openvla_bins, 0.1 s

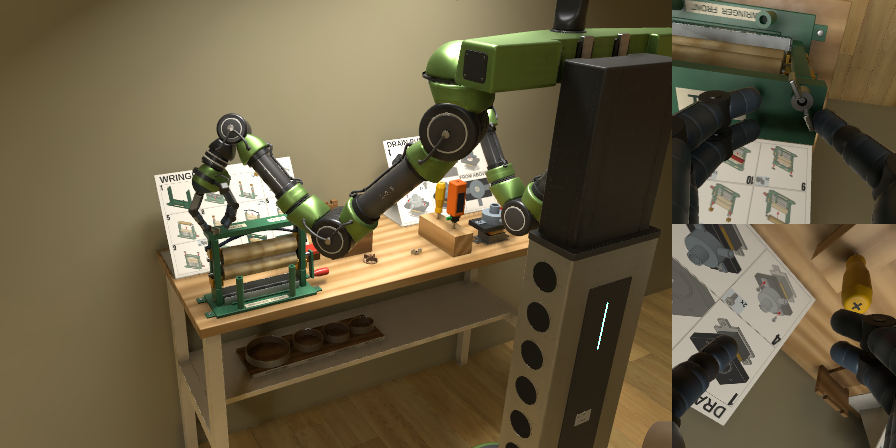R 365 -226 1922, -20 72 67, -20 64 -74, 60, tips 0 -39 145, 12 38 146, -12 38 147. L -296 -3 1506, 3 91 42, -87 23 -43, 33, tips 0 28 146, 12 -23 147, -12 -23 147. Base. Camera 840, 1 -92 -40

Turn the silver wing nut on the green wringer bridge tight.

128 128 128 128 128 128 123 128 128 128 128 128 128 128 128 128 128 128 128 128 128 128 64 128 128 128 128 128 128 128 128 128 128 128 128
